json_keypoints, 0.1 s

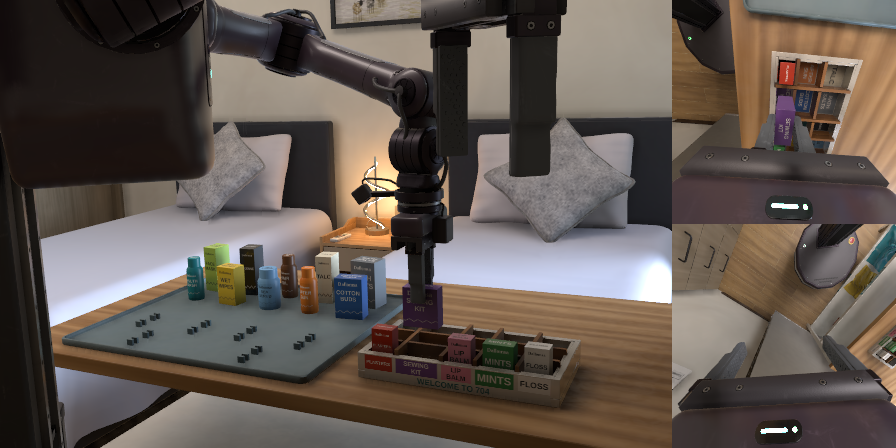R 290 -385 404, 0 0 -100, 0 100 0, 110. L 434 200 137, 1 -1 -100, 62 78 0, 23. Base. Camera 105 -828 448, 19 96 -19, 98 -20 -4
{"right": {"points": [290.1, -385.4, 523.8, 289.8, -450.2, 403.7, 289.8, -320.2, 403.9]}, "left": {"points": [432.8, 200.4, 256.7, 447.1, 216.5, 136.7, 420.4, 182.8, 136.7]}, "base": [0.0, 0.0, 0.000]}

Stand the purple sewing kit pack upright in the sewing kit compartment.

{"right": {"points": [290.2, -385.6, 523.7, 290.0, -450.4, 403.6, 290.0, -320.4, 403.7]}, "left": {"points": [432.8, 200.3, 254.0, 446.2, 215.5, 134.0, 421.3, 184.0, 133.9]}, "base": [-0.1, 0.1, 0.000]}
